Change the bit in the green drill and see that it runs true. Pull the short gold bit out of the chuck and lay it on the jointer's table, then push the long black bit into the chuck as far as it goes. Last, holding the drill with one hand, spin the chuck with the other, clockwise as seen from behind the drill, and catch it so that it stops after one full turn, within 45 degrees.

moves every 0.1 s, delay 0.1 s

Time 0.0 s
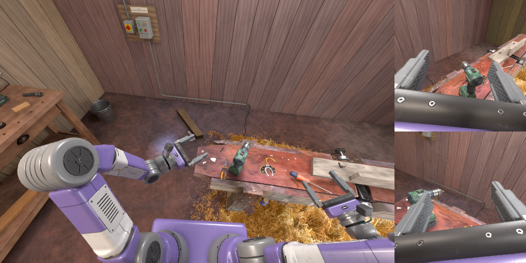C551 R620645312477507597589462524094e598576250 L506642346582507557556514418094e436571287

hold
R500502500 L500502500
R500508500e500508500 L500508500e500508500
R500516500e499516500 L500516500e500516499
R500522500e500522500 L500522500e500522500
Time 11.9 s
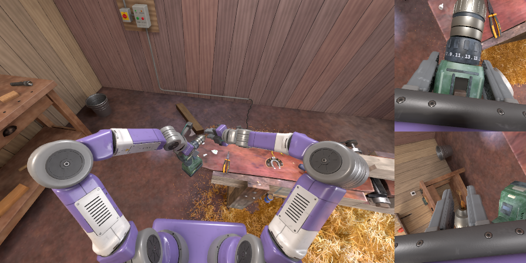C551 R515662376439557555542582462013e584583293 L496666354531588535574500433065e432575289

R496500496
hold
L501495499
R499500498500500500487
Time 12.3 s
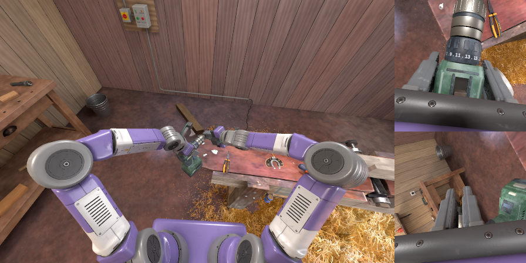C551 R513662375439557555542582461013e584584293 L496666354531588535574500433065e432575289

hold
hold
hold
hold
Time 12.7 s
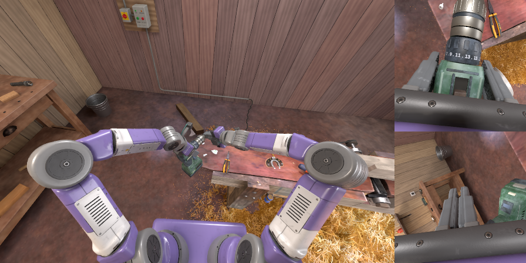C551 R514662375440557555542582461005e584583293 L496666354531589535574500433065e432575289

hold
R501499501
R505499505
R510499510
R514499514
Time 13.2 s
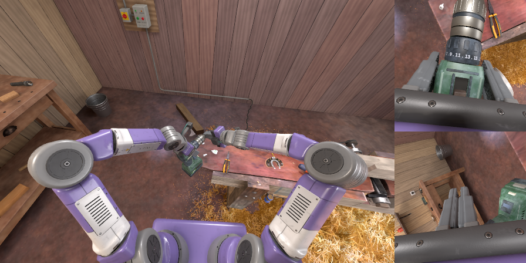C551 R514662376438557554542582462005e583583294 L496666355531588535574500433065e432575290

R517499516
R517499517
R513499513
R508499508
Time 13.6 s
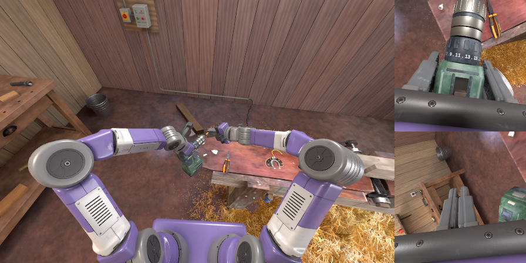C551 R520662382439557555542582461005e580583295 L496666354531588535574500433065e432575289

R505500504
hold
hold
hold
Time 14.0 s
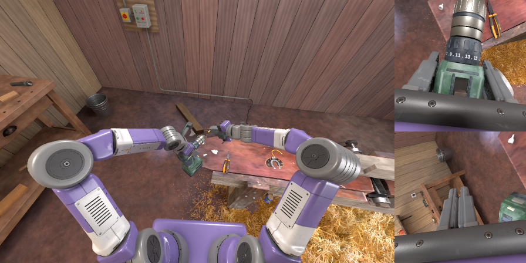C551 R522662384439557555542582461005e580583296 L496666354531588535574500433065e432575289

R505503499500499498500 L495495498
R511509500500497495500 L490495497
R520517501500495492500 L487495497
R529525502500493488500 L489495497
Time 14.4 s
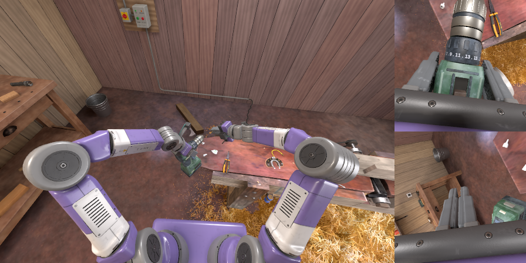C551 R526666384441561553549579463005e579584297 L493666354531588535574500433065e430574287

R536531502500492486500 L494495498
R540534503500492484500
R541535503499491484500
R542534504499491483500
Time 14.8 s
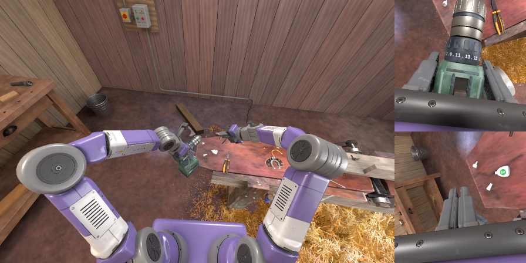C551 R543680386450574545570565471005e577588302 L491666353531588535574500433065e429574286

R543535504499492483500
R543535505499492483500
R544535505498492483500
R544534506498493483500
